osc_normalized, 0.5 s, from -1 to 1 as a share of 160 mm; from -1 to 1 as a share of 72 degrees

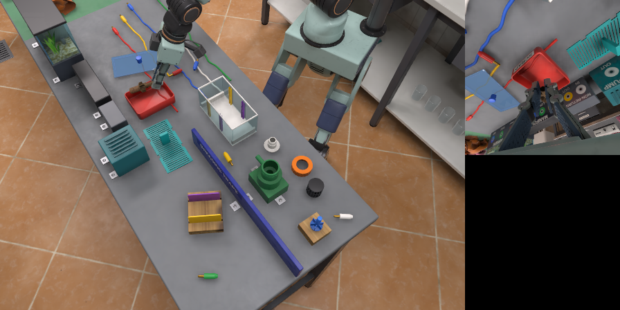R 524 -304 97, 26 -31 -92, 76 65 0, 11. Base. Camera 1028 313 963, -41 -29 -86, -56 83 -1

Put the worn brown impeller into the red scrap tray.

[-0.004, -0.004, -0.072, 0.002, 0.000, -0.003, 0.99, 0.000, 0.000, 0.000]
